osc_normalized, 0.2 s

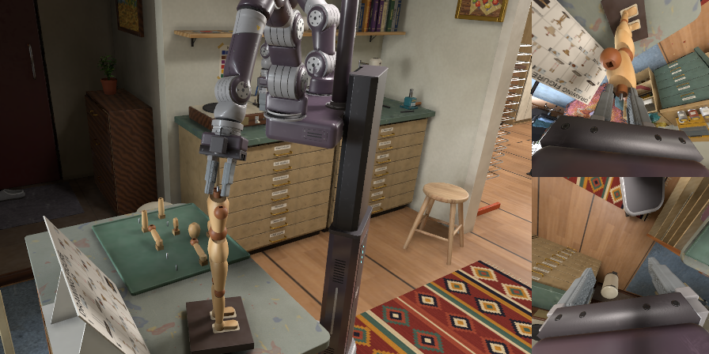R 305 -277 359, 0 0 -100, 0 100 0, 94. L 50 639 390, -5 42 -91, -99 -10 1, 27. Base. Camera -376 1427 799, 34 -86 -39, -92 -38 4

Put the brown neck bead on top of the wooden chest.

[0.000, 0.000, 0.000, 0.000, 0.000, 0.000, -1.00, 0.002, -0.032, 0.019, 0.000, 0.000, 0.000, 0.28, 0.000, 0.000, 0.000]
